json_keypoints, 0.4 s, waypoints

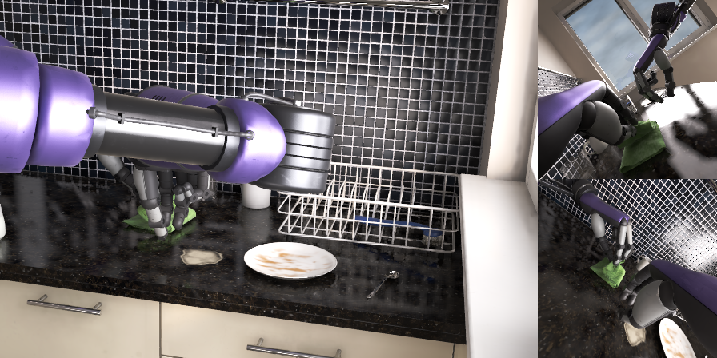R 626 252 65, 13 11 -98, 76 63 18, 23, tips 26 57 218, 41 106 219, 11 106 219, -17 70 115, -37 68 104. L 678 439 81, 37 -53 -77, -44 62 -64, 0, tips 26 -67 218, 43 -89 220, 11 -90 220, -18 -76 98, -39 -73 89. Camera -12 -1170 614, 52 81 -27, 85 -53 4
{"right": {"points": [609.7, 238.2, 183.6, 609.7, 238.2, 61.7, 642.1, 265.1, 69.2], "thumb": [26.3, 57.4, 218.0], "index": [41.2, 106.2, 219.4], "middle": [11.0, 106.5, 219.0], "ring": [-17.2, 70.4, 115.3], "little": [-37.2, 68.4, 104.2]}, "left": {"points": [633.9, 502.2, 172.9, 673.9, 445.3, 74.6, 682.8, 432.8, 87.5], "thumb": [26.2, -67.3, 217.7], "index": [42.9, -88.7, 219.8], "middle": [11.5, -90.1, 219.6], "ring": [-17.7, -75.6, 98.1], "little": [-38.6, -73.1, 88.9]}}

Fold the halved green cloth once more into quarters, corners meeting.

{"right": {"points": [609.7, 238.2, 183.5, 609.8, 238.3, 61.7, 642.0, 265.1, 69.1], "thumb": [26.6, 56.6, 217.6], "index": [41.3, 106.9, 219.3], "middle": [11.0, 106.3, 219.0], "ring": [-17.7, 70.9, 114.5], "little": [-36.8, 68.2, 104.1]}, "left": {"points": [633.8, 500.1, 169.3, 675.0, 442.2, 72.1, 683.7, 429.9, 85.2], "thumb": [28.8, -90.5, 209.8], "index": [38.8, -76.4, 214.9], "middle": [10.0, -78.4, 213.4], "ring": [-18.1, -76.1, 97.7], "little": [-37.7, -72.8, 89.0]}}
